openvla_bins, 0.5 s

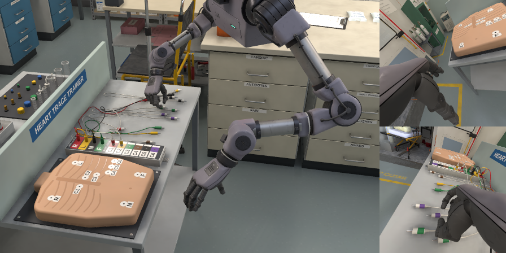R -123 -93 1933, 31 85 42, -47 52 -71, 12, tips 16 27 109, 23 65 110, 5 43 74, -11 40 66, -27 38 60. L 47 213 1302, 1 83 56, 92 -22 32, 96, tips 15 12 123, 26 -105 124, 5 -106 125, -16 -106 122, -40 -102 103. Base. Camera 1044, -1 -83 -56

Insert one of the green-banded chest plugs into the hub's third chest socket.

136 127 147 128 144 119 31 128 128 128 128 128 128 128 128 128 128 128 128 128 128 128 128 128 128 128 128 128 255 128 128 128 128 128 128 128 128 128 128 128 128 128 128 128 128 128 128
